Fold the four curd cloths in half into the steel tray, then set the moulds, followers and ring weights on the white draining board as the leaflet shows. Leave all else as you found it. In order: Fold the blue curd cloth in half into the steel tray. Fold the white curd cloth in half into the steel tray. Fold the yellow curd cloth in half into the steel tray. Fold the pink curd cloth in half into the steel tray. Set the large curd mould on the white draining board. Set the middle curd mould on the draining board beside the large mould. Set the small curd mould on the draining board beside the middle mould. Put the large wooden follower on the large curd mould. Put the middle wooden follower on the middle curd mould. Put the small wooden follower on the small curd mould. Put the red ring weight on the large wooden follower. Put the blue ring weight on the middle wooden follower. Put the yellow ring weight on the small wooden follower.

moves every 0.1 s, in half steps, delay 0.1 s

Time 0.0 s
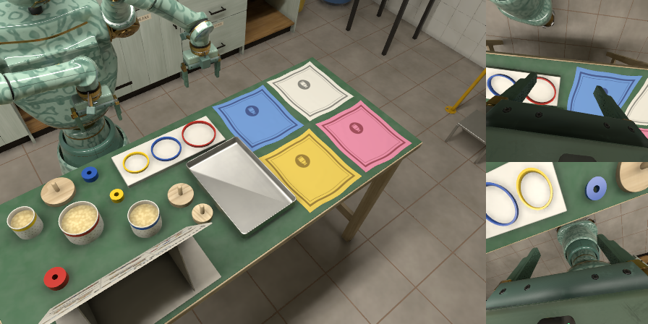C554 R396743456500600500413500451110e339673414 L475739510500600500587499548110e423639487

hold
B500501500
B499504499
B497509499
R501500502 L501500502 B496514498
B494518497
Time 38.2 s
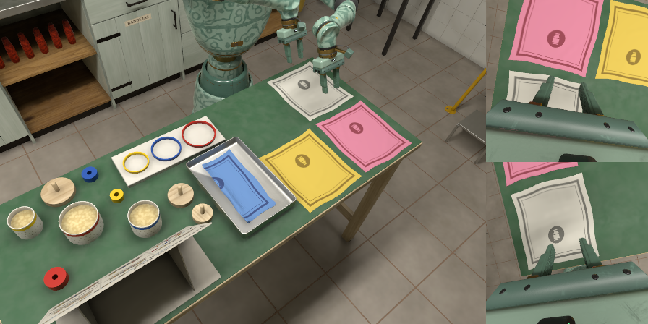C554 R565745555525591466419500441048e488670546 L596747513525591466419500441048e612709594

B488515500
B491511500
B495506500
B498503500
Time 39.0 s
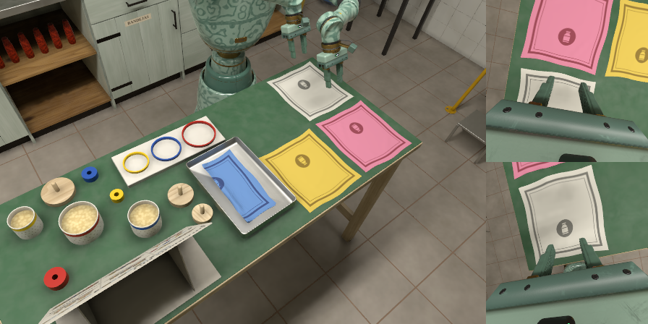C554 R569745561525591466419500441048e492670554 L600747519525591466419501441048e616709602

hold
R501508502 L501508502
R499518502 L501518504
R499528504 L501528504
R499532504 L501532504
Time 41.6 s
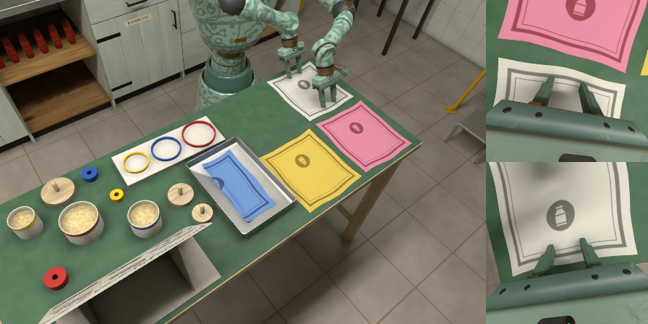C554 R569774564526591466420500440048e500687554 L601776522526590466420500440048e616724607

R500504500
hold
hold
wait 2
R500504500500500500493 L498504501501500502493
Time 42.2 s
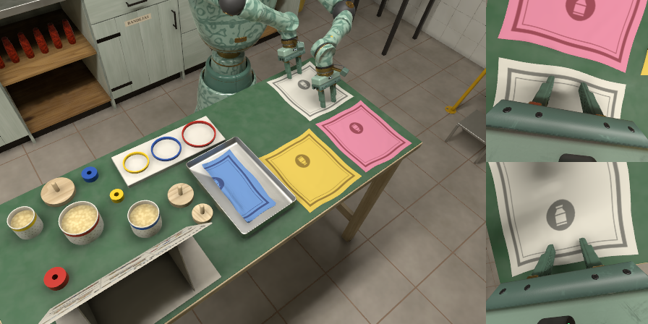C554 R569774564526591466420500440048e500687554 L601776522526590466420501440048e616724607

hold
hold
hold
hold
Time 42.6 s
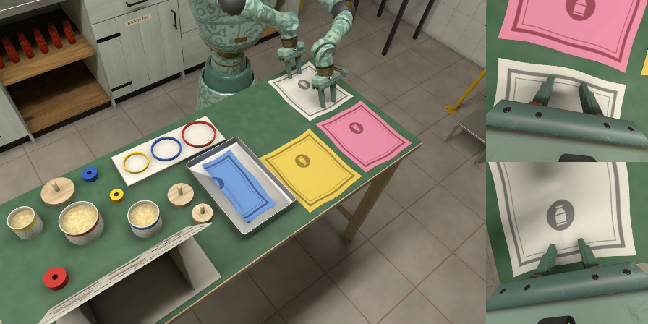C554 R569774564526590466420500440042e500687554 L601776522526590466420501440048e616724607

hold
L498506501
R500502500
R500504500501500502494 L498504501501500502493
hold
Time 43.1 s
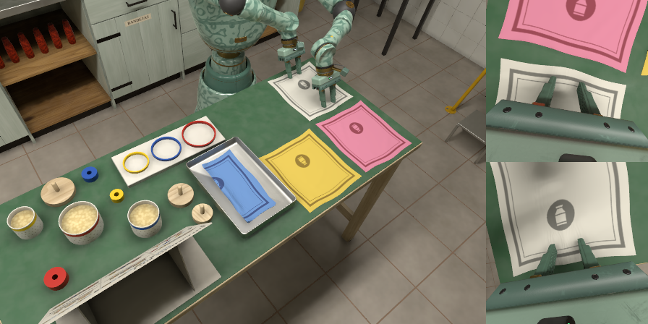C554 R570774564526590466420500440038e500687554 L601776522526590466420501440036e616724607

hold
R498504501500500500500 L498506501
R498504501500500500493 L498506501499500502494
hold
L496504499
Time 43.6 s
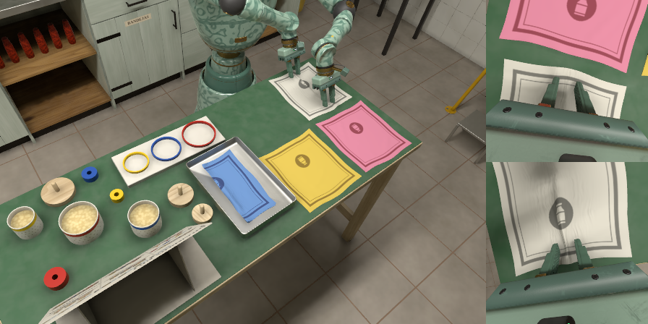C554 R570774564526590466420500440030e500687554 L602776522526590466420500440030e616724607

hold
R499504498500500500493 L496506499501500502493
hold
hold
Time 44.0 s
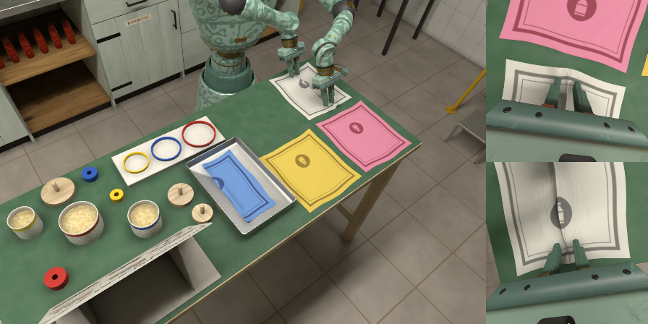C554 R570774564526590466420500440024e500687554 L601776522526590466420500440024e616724607

hold
R498504499501500502494 L496506499501500502493
hold
hold
L496504499
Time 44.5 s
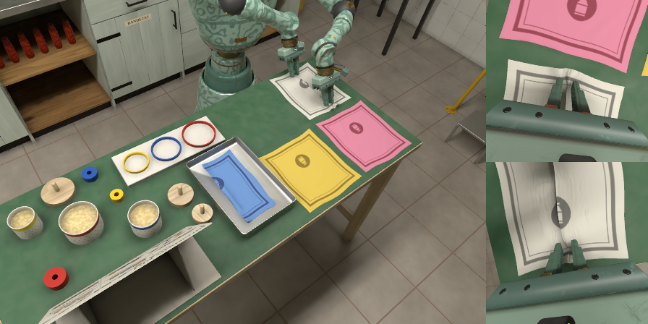C554 R570774564525591466420500440018e500687554 L601776522526590466420501440018e616724607

R499504498500500500493 L496504499501502502493
hold
L498506499
hold
R498504501500500500496 L498506499500500500496
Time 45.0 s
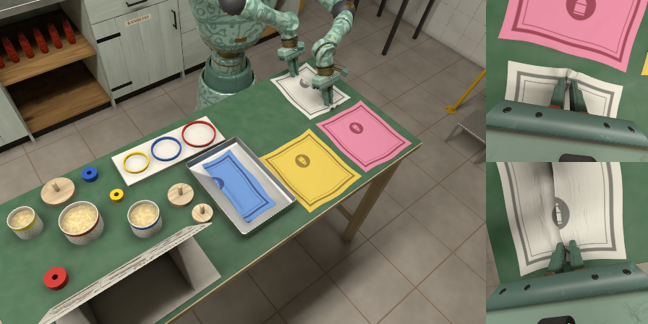C554 R570774564526591466420500440012e500687554 L601776522526591466420500440012e616724607

hold
hold
R500506500
L498506501501500502495
